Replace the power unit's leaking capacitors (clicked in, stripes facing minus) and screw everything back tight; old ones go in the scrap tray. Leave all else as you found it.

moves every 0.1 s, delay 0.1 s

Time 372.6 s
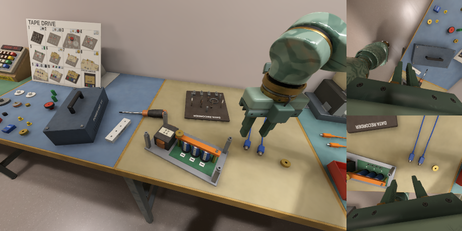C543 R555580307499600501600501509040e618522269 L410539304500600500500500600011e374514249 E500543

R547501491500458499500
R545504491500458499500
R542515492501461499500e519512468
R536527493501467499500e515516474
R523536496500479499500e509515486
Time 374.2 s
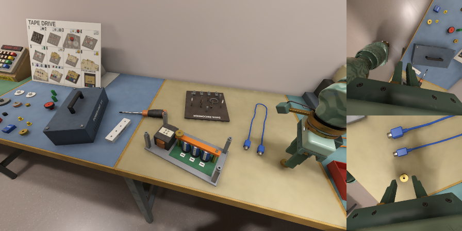C543 R585601301500600500551500586038e634534248 L410539304500600500500500600011e374514249 E500543

R500514500
R500510500
hold
R500501499
hold
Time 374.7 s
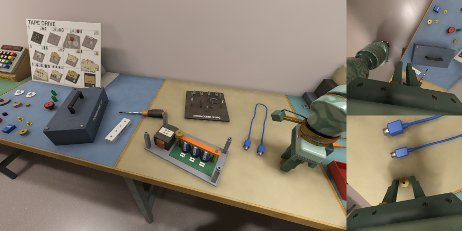C543 R585607301500600500551500586034e633535249 L410539304500600500500500600011e374514249 E500543

R500499500500500500466
hold
hold
hold
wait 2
R500492499
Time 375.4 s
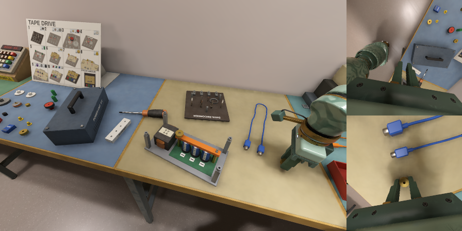C543 R585607301500600500551500586023e633535249 L410539304500600500500500600011e374514249 E500543

R500483499
R500468499
R499456499500499500500
R493450499500491500500
R486453499500481500500e493478506
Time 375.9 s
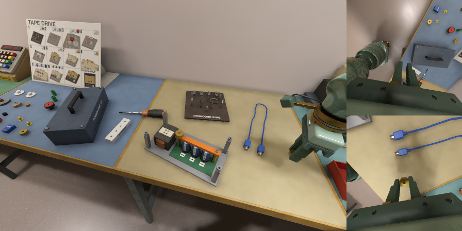C543 R585592301499600501550500587023e634532247 L410539304500600500500500600011e374514249 E500543

R477466499500469499500e489477514
R470480500500461499500e487478518
R467491500500458500500
R467495500500457500500
R468497500500456500500
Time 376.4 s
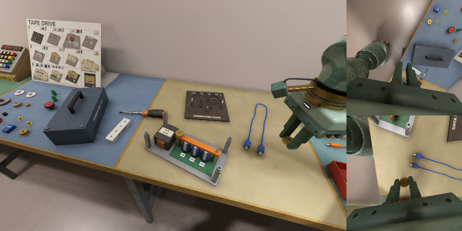C543 R571580301500600500490500599023e628522254 L410539304500600500500500600011e374514249 E500543

R467497500500456500500
R467498500500457501500
R467498500500457501500
R468498500500457500500
R467497501501457500500e477488519
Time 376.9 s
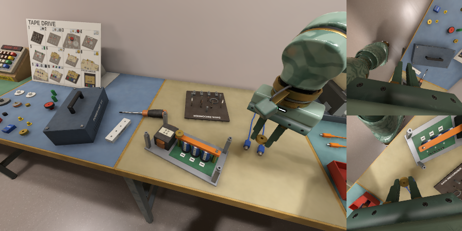C543 R554579301500600500422500562023e618516266 L410539304500600500500500600011e374514249 E500543

R467497500501457500500e475488518
R467497500500456500500e475490518
R468498500500456500500e474491517
R469498500500459501500e475493515
R476498500500468500500e481497512
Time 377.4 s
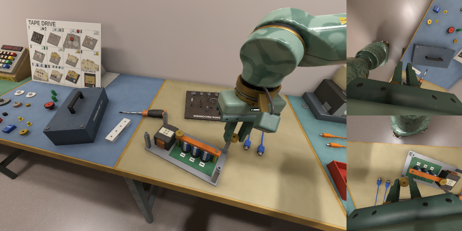C543 R536578302500600500401500488023e605510276 L410539304500600500500500600011e374513249 E500543

R485498500500479500500e487499508
R493499499500490500500e494498503
R498500499500497501500
hold
R500499500500500500500
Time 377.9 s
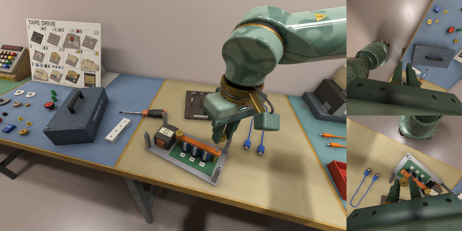C543 R531577302500600500407500463023e599509280 L410539304500600500500500600011e374513249 E500543

R500499499
R500500499
R501505499
R501510500
R501517500
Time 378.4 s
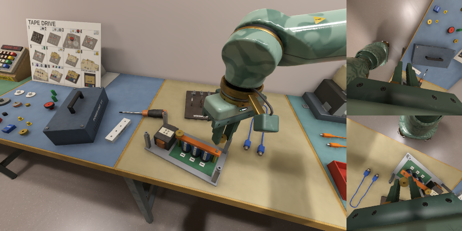C543 R531579302500600500407500462023e599509280 L410539304500600500500500600011e374513249 E500543

R500521500
R500520499
R500515499
R501510500
R500506500
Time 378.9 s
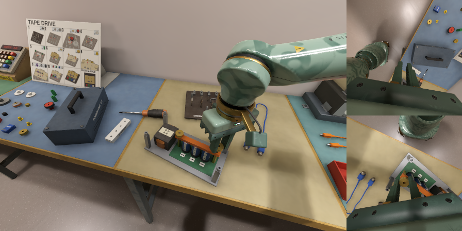C543 R531588301500600500407500462023e599514282 L410539303500600500500500600011e374513249 E500543

R500505500
R501506500
hold
hold
R500501500500511500504
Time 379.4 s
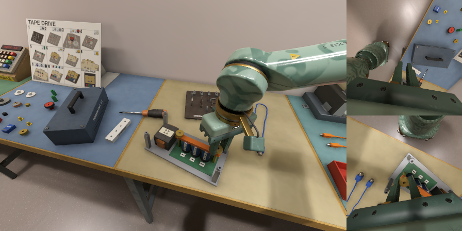C543 R531590302500600500407500462023e599516283 L410539304500600500500500600011e374514249 E500543

R500501500500524500500
R500501500500539500500
R500501499500550500500
R500501499500555500500
R500501499500556501500
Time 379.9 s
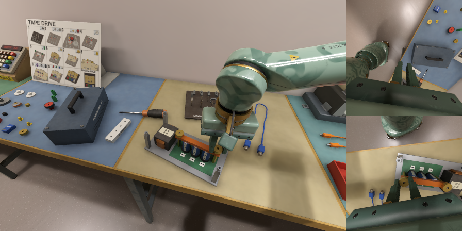C543 R531590302500600500402500522022e599517283 L410539304500600500500500600011e374514249 E500543

R500501499500556501500
R500501499500556500500
R500501500500556500500
R500501500500556501500
R500501500500556501500
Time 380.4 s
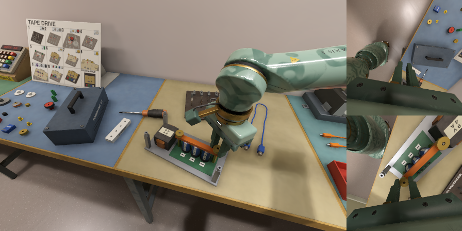C543 R531590302500600500465500594022e600521284 L410539304500600500500500600011e374514249 E500543

R500501500500556501500
R500501500500556500500
R500501500500556500500
R500501500500556501500
R500501500500556501500
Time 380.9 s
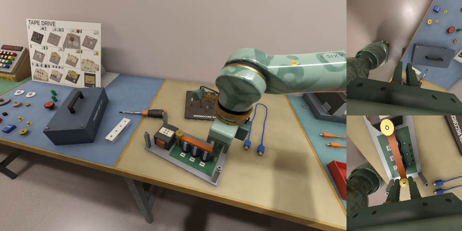C543 R531590302500600500560500580022e601525285 L410539304500600500500500600011e374514249 E500543

R500501500500557500500
R500501500500557500500
R500501500500556500500e501507501
R500501500500556500500
R500501500500556500500
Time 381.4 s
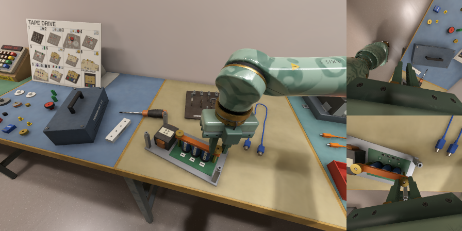C543 R531590302500600500600500492022e601530286 L410539304500600500500500600011e374514249 E500543

R501501500500556501500
R501501500500556501500
R501501500500556500500
R501501500500556500500
R501501500500555500500
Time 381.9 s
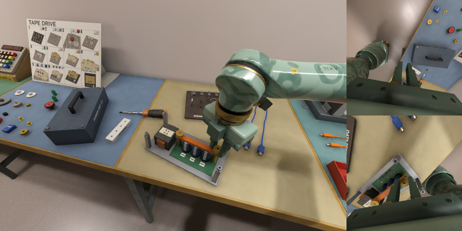C543 R531591302500600500547500412022e602535287 L410539304500600500500500600011e374514249 E500543

R501501500500545500500
R501501500500533500500
R501501499500519500500
hold
hold
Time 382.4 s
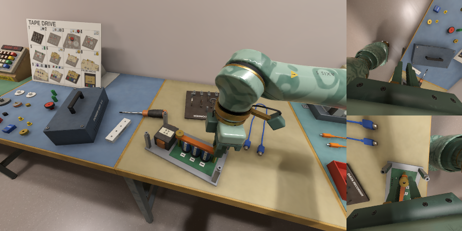C543 R531591302500600500489500401022e602540287 L410539304500600500500500600011e374514249 E500543

hold
R501500499500500500510
R501500499500498500500
R500499500500489500500
R500499500500477500500
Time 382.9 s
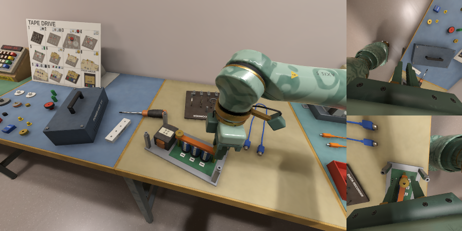C543 R531591302500600500491500400032e602540287 L410539304500600500500500600011e374514249 E500543

R500499500500461500500
R500500499500450500500
R500499499500445500500
R500499499500444500500
R500499500500444500500
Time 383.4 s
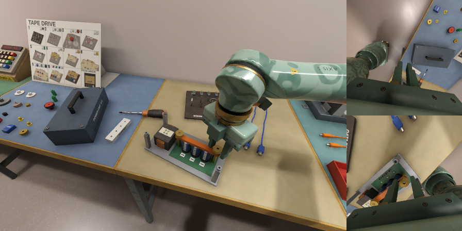C543 R531591302500600500565500424032e602535286 L410539304500600500500500600011e374514249 E500543

R500500500501443500500
R500500500500443500500
R500499499500444500500
R500499499500444500500e498485498
R500499500500443500500
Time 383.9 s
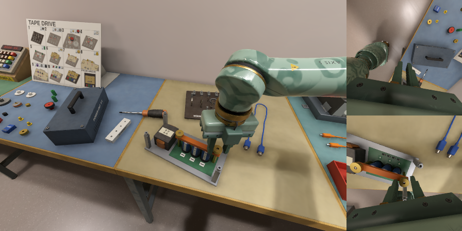C543 R531591302500600500600500505032e601530286 L410539304500600500500500600011e374514249 E500543

R500499500500443500500
R500499500500444500500
R500500499500444500500
R500500500501444500500
R500500499500444500500
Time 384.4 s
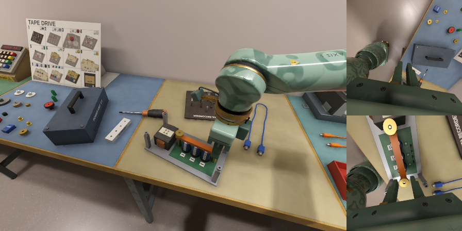C543 R531590302500600500539500592032e600524285 L410539303500600500500500600011e374513249 E500543

R500499499500443500500
R500499500500443500500
R500499500500444500500
R500499500500444500500
R500500499500443500500
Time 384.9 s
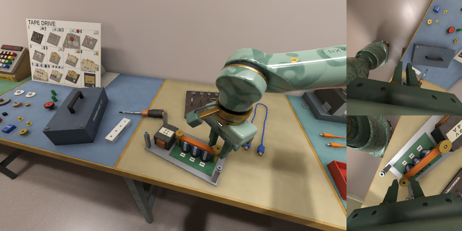C543 R531590302500600500442500581032e600521284 L410539303500600500500500600011e374513249 E500543

R500499499500443500500
R500499499500444499500
R500500500501444500500e496491498
R500500500500445500500
R501499499500455500500
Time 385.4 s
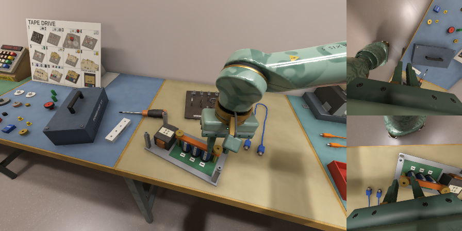C543 R531591302500600501400500493032e599517283 L410539304500600500500500600011e374514249 E500543

R501499499500467500500
R500500500500482500500
R500500500
hold
R500499499500500500493
